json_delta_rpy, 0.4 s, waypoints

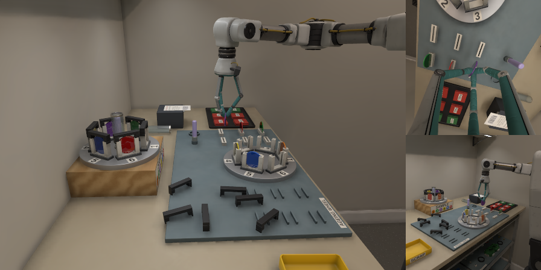R 581 -410 108, 0 -1 -100, 98 -17 0, 0, tips 0 -7 198, 4 3 199, -4 3 199. Base. Camera 679 570 414, -2 -93 -37, -100 2 0

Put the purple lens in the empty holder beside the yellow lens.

{"arm": {"position": {"x": -33.5, "y": 101.2, "z": 28.6}, "rotation": {"roll": 0.2, "pitch": -0.1, "yaw": -30.6}, "grip": 0.15, "thumb": {"thumb_x": 0.0, "thumb_y": 19.6, "thumb_z": -8.0}, "index": {"index_x": -23.6, "index_y": -14.7, "index_z": -12.6}, "middle": {"middle_x": 23.6, "middle_y": -14.7, "middle_z": -12.6}}, "base": {"forward": 0.0, "left": 0.7, "turn_left": 0.0}}
